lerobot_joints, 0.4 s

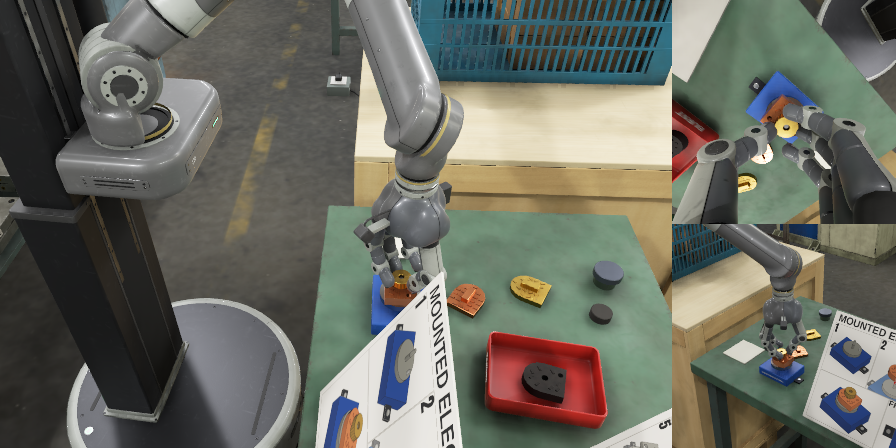R joints -29 51 -63 110 36 69 148, 542 -161 908, -1 2 -100, -67 75 2, 23, tips 0 -21 175, 30 7 173, 0 25 178, -30 9 174. Torso joints 762. Base. Camera 536 -818 1586, -12 74 -66, 99 14 -2
{"j1.pos": -28.6, "j2.pos": 50.6, "j3.pos": -63.3, "j4.pos": 109.8, "j5.pos": 36.4, "j6.pos": 68.6, "j7.pos": 148.5, "grip.pos": 15, "thumb_x.pos": 0.0, "thumb_y.pos": -21.0, "thumb_z.pos": 174.8, "index_x.pos": 30.3, "index_y.pos": 7.1, "index_z.pos": 172.9, "middle_x.pos": 0.0, "middle_y.pos": 25.2, "middle_z.pos": 178.2, "ring_x.pos": -30.3, "ring_y.pos": 8.7, "ring_z.pos": 173.6, "t1.pos": 761.7, "forward.pos": 0.0, "left.pos": 0.0, "turn_left.pos": 0.0}

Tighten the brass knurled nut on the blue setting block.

{"j1.pos": -29.0, "j2.pos": 50.8, "j3.pos": -63.7, "j4.pos": 110.4, "j5.pos": 36.2, "j6.pos": 69.0, "j7.pos": 149.6, "grip.pos": 6, "thumb_x.pos": 0.0, "thumb_y.pos": -18.7, "thumb_z.pos": 173.8, "index_x.pos": 30.3, "index_y.pos": 8.1, "index_z.pos": 172.7, "middle_x.pos": 0.0, "middle_y.pos": 22.7, "middle_z.pos": 177.8, "ring_x.pos": -30.3, "ring_y.pos": 8.3, "ring_z.pos": 173.6, "t1.pos": 761.7, "forward.pos": 0.0, "left.pos": 0.0, "turn_left.pos": 0.0}
